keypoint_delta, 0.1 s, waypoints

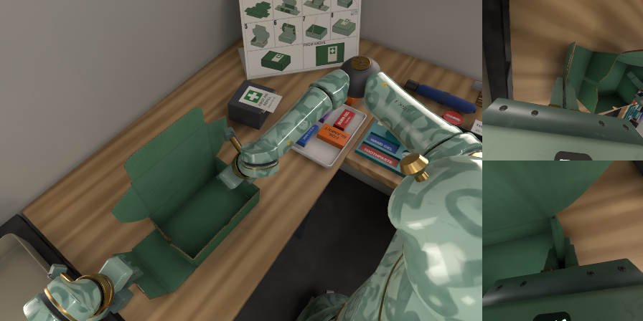R -54 693 434, -39 85 35, 66 0 75, 9. L -245 667 161, 17 88 44, 59 -45 67, 2. Base. Camera 724, -2 82 57, 100 2 0

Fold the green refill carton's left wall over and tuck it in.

R502507501501497509488497495 L524464517469513487474505492 B500500500
